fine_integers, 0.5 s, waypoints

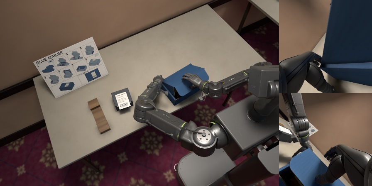R 473 0 952, 50 16 -85, 81 26 53, 56, tips 13 5 105, 17 73 105, 3 74 105, -10 74 102, -23 76 92. L 607 107 824, 16 -14 -98, -72 66 -21, 81, tips 13 11 103, 17 -88 105, 3 -90 105, -11 -90 102, -24 -88 86. Base. Camera -85 491 2112, 48 -15 -87, -45 -89 -9
47272,34,95206,16208,22124,6338,5590,1308,478,10478,1734,7305,10507,334,7351,10521,-1006,7423,10182,-2290,7554,9153,60694,10716,82386,-12248,27810,-2974,8060,1290,1090,10278,1684,-8778,10457,290,-8997,10511,-1086,-9001,10155,-2352,-8813,8557,0,0,0

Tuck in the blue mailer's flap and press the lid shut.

47363,-16,95103,16181,22102,6367,5404,1072,670,10405,1731,7320,10506,329,7339,10518,-1011,7376,10182,-2277,7559,9184,60272,10702,81944,-12244,27795,-2920,8014,1210,1057,10318,1901,-8944,10353,295,-9017,10508,-1081,-9020,10149,-2331,-8803,8611,0,18,0
